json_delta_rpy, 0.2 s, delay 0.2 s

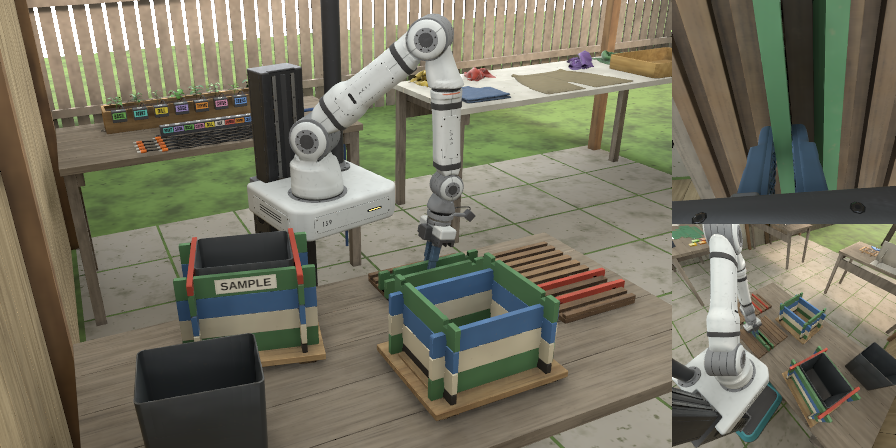R 339 172 61, -4 -19 -98, 98 -18 0, 11. Base. Camera 1488 -856 880, -77 49 -41, 55 83 -3

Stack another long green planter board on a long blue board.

{"arm": {"position": {"x": 8.1, "y": -2.5, "z": 39.5}, "grip": 0.00}}
